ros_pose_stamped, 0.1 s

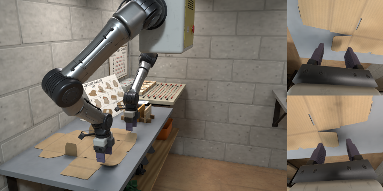R 253 -174 71, 0 4 -100, 2 -100 -4, 60. L 248 180 72, 0 -4 -100, 1 -100 4, 60. Base. Camera -247 1085 639, 31 -91 -27, -95 -32 -1
right_pose: {position: {x: 0.2531, y: -0.1737, z: 0.0715}, orientation: {x: -1.000, y: -0.008, z: 0.002, w: 0.021}}
right_gripper: {position: 0.0600}
left_pose: {position: {x: 0.2478, y: 0.1803, z: 0.0717}, orientation: {x: 1.000, y: 0.007, z: 0.002, w: 0.021}}
left_gripper: {position: 0.0600}
base: {forward: 0.0000, left: 0.0000, turn_left: 0.000}

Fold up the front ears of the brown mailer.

right_pose: {position: {x: 0.2543, y: -0.2180, z: 0.0605}, orientation: {x: -1.000, y: -0.008, z: 0.002, w: -0.001}}
left_pose: {position: {x: 0.2466, y: 0.2245, z: 0.0607}, orientation: {x: 1.000, y: 0.007, z: -0.001, w: -0.003}}
